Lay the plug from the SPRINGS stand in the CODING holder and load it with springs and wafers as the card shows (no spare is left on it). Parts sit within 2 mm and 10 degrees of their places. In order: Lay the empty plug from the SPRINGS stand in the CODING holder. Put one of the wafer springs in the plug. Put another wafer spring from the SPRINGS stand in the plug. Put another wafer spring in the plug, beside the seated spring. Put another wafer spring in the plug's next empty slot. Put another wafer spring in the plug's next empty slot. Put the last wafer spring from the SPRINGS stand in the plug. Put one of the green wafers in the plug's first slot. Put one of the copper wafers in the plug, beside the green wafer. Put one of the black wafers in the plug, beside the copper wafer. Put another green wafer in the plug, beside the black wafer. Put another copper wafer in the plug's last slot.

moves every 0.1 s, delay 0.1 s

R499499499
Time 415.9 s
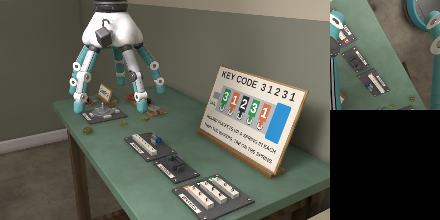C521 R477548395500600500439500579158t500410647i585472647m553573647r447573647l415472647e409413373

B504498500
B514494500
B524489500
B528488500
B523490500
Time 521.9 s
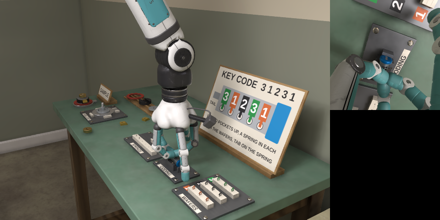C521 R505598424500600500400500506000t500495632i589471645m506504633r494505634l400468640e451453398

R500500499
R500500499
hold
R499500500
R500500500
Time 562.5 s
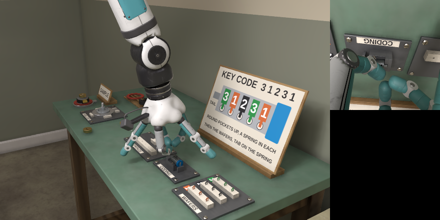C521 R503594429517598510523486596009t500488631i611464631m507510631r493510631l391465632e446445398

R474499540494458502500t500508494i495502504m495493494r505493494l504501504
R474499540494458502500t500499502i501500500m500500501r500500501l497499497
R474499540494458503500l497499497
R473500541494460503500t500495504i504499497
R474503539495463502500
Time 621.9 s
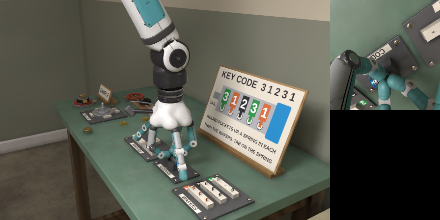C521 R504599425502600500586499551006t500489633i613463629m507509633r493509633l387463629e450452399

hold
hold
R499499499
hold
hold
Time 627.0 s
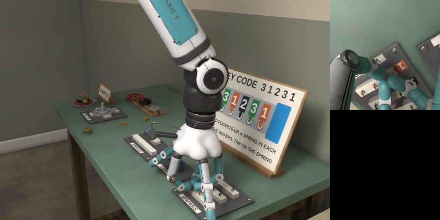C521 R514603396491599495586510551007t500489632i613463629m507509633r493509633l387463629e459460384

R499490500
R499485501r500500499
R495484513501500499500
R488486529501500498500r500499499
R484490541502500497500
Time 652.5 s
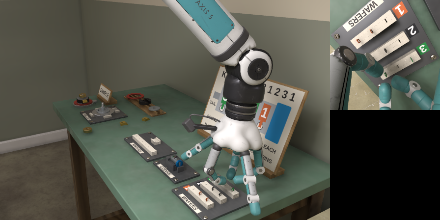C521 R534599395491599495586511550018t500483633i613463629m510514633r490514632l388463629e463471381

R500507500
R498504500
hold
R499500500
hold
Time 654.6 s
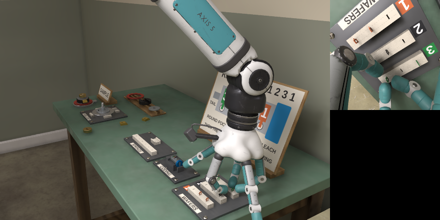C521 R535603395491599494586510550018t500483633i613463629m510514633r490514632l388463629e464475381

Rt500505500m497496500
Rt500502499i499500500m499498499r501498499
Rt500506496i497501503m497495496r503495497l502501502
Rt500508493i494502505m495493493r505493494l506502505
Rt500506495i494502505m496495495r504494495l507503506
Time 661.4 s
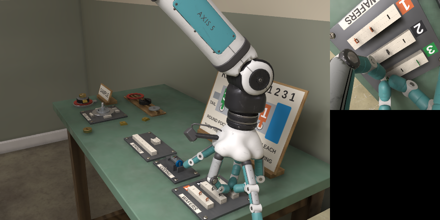C521 R535603394491599494586510550009t500488633i613464630m508510633r492511633l387463629e464475381

Rt500501500i500500499m499499499r501499499l500500501
R499499500t500503499i499500501m498497498r502497498l503501502
Rt500504498i496501503m497497497r503496497l504502504
Rt500499501i501499499m500501501r501500501l498500498
Rm500502502
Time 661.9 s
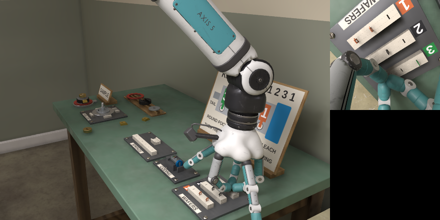C521 R535603395491599494586510550002t500493630i610464632m507507631r493508631l390464632e464475381

Rt500496503i503499497r500502502l498499498
Rl497499497
Rr500501501
Rr501501501l498499498
Rm500501500l498499498
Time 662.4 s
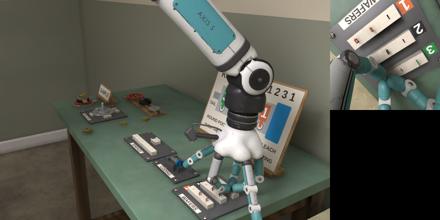C521 R535602394491599494586510550006t500489632i612463629m507509633r493509633l389464631e464475381

hold
Rm499501500l499500499
hold
R499498500r501500500
R499497500
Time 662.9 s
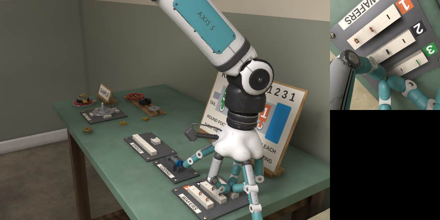C521 R535602394491599494586510550007t500489632i613463629m507509633r493510633l387463629e464475381

R499496500
R499495500r501500499
R499494499r501499499
R499494499
R499494500
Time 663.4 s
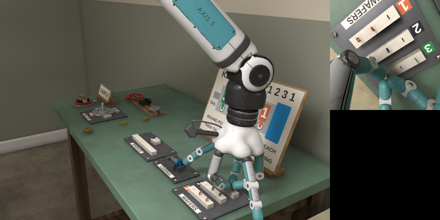C521 R535600394491599494586510550007t500489632i613463629m506510633r494510633l387463629e463473381

R499496500
hold
Rr500499499
hold
Rm500499500
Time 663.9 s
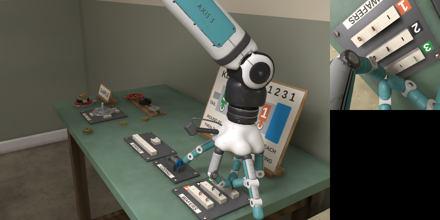C521 R535599394491599494586510550007t500489632i613463629m506509633r494509633l387463629e463472381

hold
hold
hold
hold
hold
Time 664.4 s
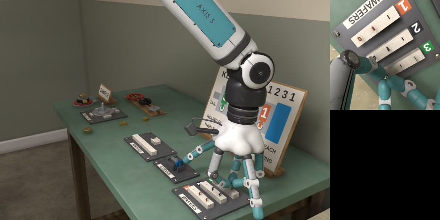C521 R535599394491599494586510550006t500489632i613463629m506509632r493509633l387463629e463472381

R499496500
R499493500
R496490503
R491490507
R482492516501500499500
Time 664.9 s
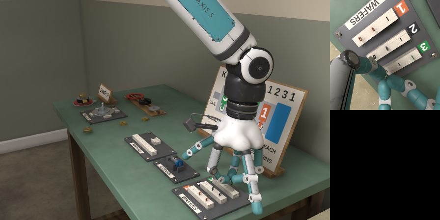C521 R534597395491599495586510550006t500489632i613463629m506509632r493509633l387463629e463470381

R472494524
R466496530501500498500
R463498533502500497500
R463499533502500496500
R465499531502500496500
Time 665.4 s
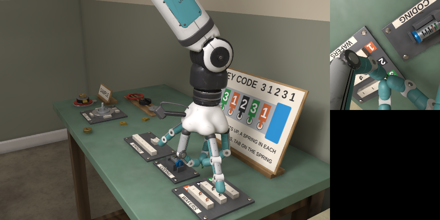C521 R518595410495600497586506551006t500489632i613463629m506509632r493509633l387463629e457458389

R471499526503500497500
R477500519503500497500
R485500512
R491500507501500499500
R495501504
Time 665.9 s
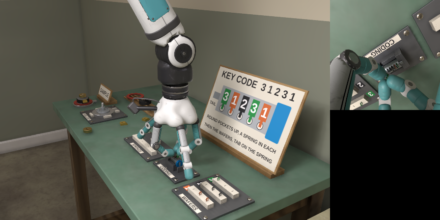C521 R506595421501600500586499551006t500489632i613463629m506509632r493509633l387463629e451450396

R497502501
hold
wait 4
R500499499
hold
R500499499
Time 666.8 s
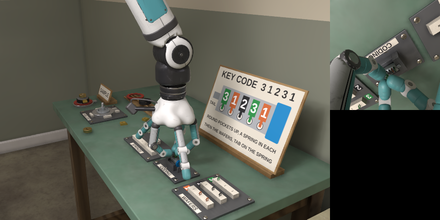C521 R505596422501600500586499551006t500489632i613463629m506509632r493509633l387463629e450450396

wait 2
R500501500
R500502500
R499503500m501501500r499500500
R499503500
Rr501500500
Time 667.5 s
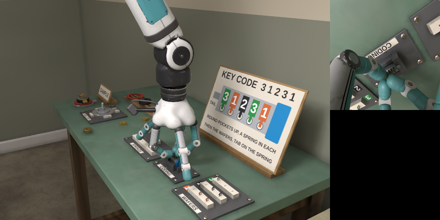C521 R505597422501600500586499551006t500489632i613463629m506509632r493509633l387463629e451451397

R499500500r501500500
hold
R498500500m499500500
hold
R499499500
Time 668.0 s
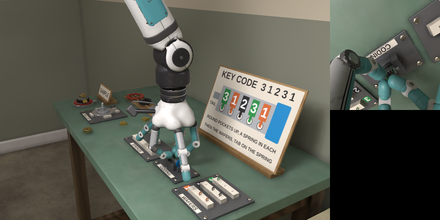C521 R505598423501600500586499551007t500489632i613463629m507510633r493509633l387463629e451452397

R500498499
R501498498
hold
R501499499
hold
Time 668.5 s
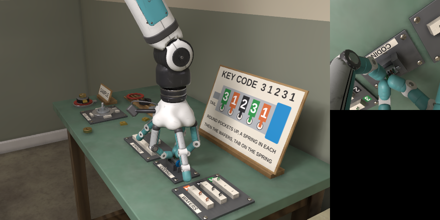C521 R505597423501600500586499551007t500489632i613463629m507510633r493509633l387463629e451452397

R500499499
hold
hold
hold
R499501499
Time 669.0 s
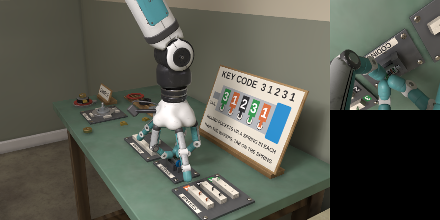C521 R506597422501600500586499551007t500489632i613463629m507510633r493509633l387463629e451452397

R499502499
R499502499
R499501499
hold
R498500498
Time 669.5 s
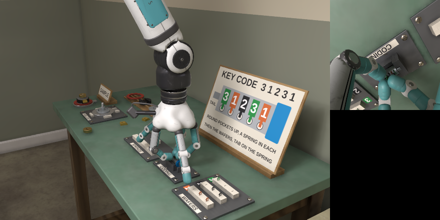C521 R505599422501600500586499551007t500489632i613463629m507510633r493509633l387463629e451453397

R497500498
hold
hold
hold
Rt500498500m501501500r499502500
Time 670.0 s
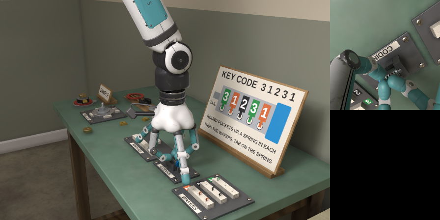C521 R505599422501600500586499551007t500489632i613463629m507510633r493509633l387463629e451452397

Rt500495500m503504500r497505500
Rt500494500
Rt500496500
Rm501502500r499502500
hold
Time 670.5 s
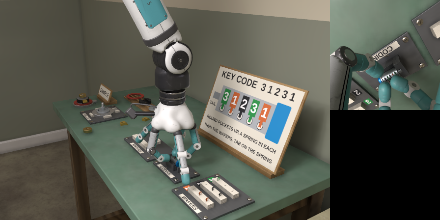C521 R505599422501600500586499551017t500483633i613463629m510513633r490513633l387463629e451452397

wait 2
R499497499
R500494498
R502493494
R505494487
R509496475
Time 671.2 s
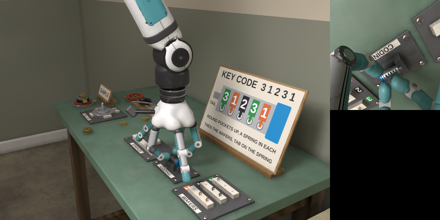C521 R505597421501600500586499551018t500483633i613463629m510514633r490514633l387463629e451451396

R513497465499500501500
R516498458499500503500
R518499456498500503500
R517502458498500503500
R514505463497500504500
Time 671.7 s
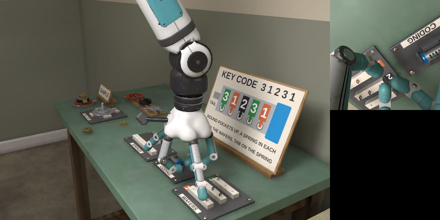C521 R512596403498600499586502551018t500483633i613463629m510514633r490514633l387463629e455452386

R510509474497500504500
R505511487498500503500
R501510495
R499507499499500501500
R499504500
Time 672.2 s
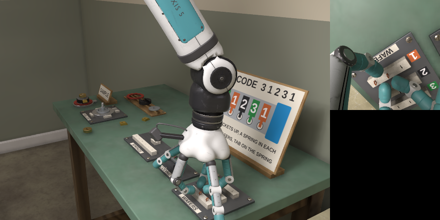C521 R517601391492600496586509551018t500483633i613463629m510514633r490514633l387463629e460459380

R499502500
R500500500
hold
hold
hold
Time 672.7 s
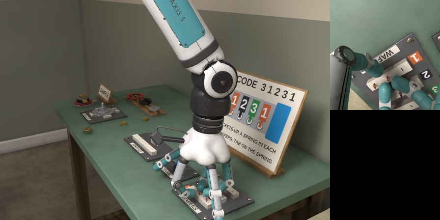C521 R517603391491599495586510551018t500483633i613463629m510514633r490514633l387463629e460461381

Rt500502500m499498500r501498500
Rt500505500m497496500r503496500
Rr503496500
Rt500501499m500499499r501499499
Rt500504497i498501502m497496497r503496497l503501502
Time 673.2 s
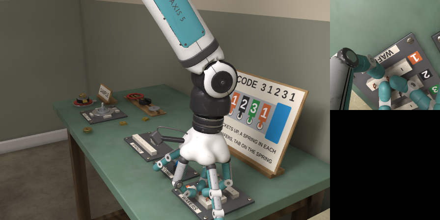C521 R517603391491599495586510551011t500487633i613463629m508511633r492511633l387463629e460461381

Rt500502500i501500500m499499500r501498500l501500500
Rt500502499i499500501m498498499r502498499l501500501
Rt500504497i495501504m497497497r504496496l502501502
Rt500507494i494502505m495495494r505494494l505502504
Rt500504497i494502505m496496496r504496496l506502505
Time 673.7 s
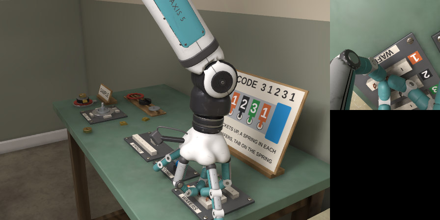C521 R517603391491599495586510551006t500490630i611464630m508509632r493509632l389464630e460461381

Ri494502505m496497498l506502505
Rt500495505i506498495m500503503r500503503l495498496
Ri507498494r500504504
Rm500503503r500505503
Rr500503502l497499497
